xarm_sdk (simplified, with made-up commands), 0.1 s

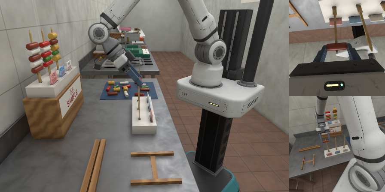R 437 -80 215, -50 41 -76, -64 -77 0, 59. Base. Camera 908 454 451, -63 -67 -39, -73 68 1
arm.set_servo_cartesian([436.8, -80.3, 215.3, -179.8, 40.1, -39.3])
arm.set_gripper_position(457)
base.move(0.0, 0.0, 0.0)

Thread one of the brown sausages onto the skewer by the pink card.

arm.set_servo_cartesian([436.9, -80.3, 178.1, -179.8, 40.0, -39.4])
arm.set_gripper_position(404)
base.move(-0.1, 0.0, 0.0)
